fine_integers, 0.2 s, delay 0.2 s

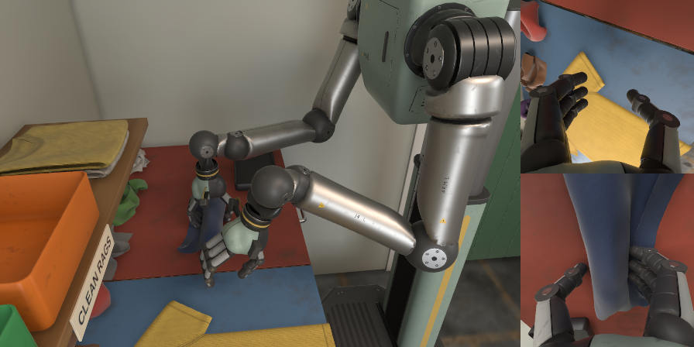R 532 -25 818, 0 0 -100, 100 -4 0, 63, tips 0 -40 145, 23 40 146, 0 40 146, -23 41 146. L 488 261 903, 42 -1 -91, -88 -27 -40, 59, tips 0 39 145, 23 -37 147, 0 -37 146, -23 -38 147. Base. Camera 444 830 1511, -5 -84 -54, -100 7 -3
53203,-2505,81847,-22691,-21706,-4,6254,0,-3990,14527,2303,3994,14646,0,4034,14646,-2303,4087,14646,48763,26117,90339,-22598,17260,-5057,5887,0,3921,14489,2303,-3739,14656,0,-3736,14650,-2303,-3775,14662,0,0,0

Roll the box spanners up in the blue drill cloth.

53053,-2590,81569,-22639,-21649,106,5683,0,-3566,14475,2303,3745,14646,0,3789,14644,-2303,3851,14641,48795,26117,90323,-22598,17261,-5054,5951,0,3967,14493,2303,-3777,14660,0,-3774,14654,-2303,-3764,14667,8,1,1
